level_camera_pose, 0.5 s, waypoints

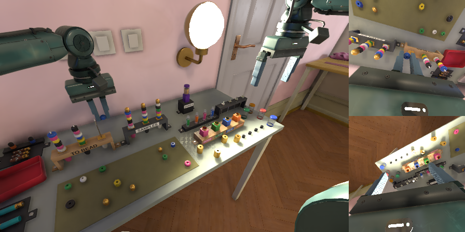R 303 177 436, 0 100 0, -96 0 -30, 110. L -226 268 368, 1 100 0, -85 1 -52, 17. Base. Camera 1209, 0 59 81, 100 0 0
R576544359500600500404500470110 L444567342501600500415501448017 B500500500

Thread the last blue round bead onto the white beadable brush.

L433564347500600500415500447000
